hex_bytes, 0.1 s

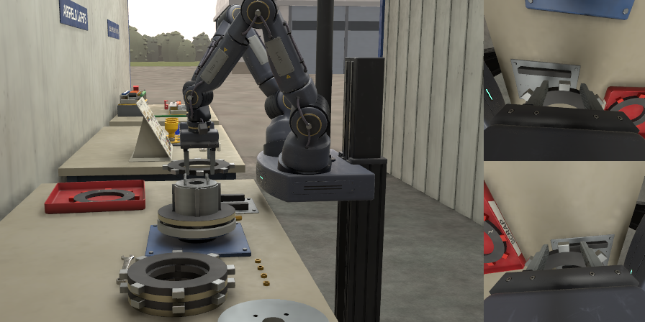R -146 333 1885, 2 100 -8, 99 -1 10, 62. L -124 333 1681, 0 100 8, -99 1 -11, 63. Base. Camera 1289, 0 18 98, 100 0 0

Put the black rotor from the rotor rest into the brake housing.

87C7257738008008006F57638D778D8008008006EB800800800
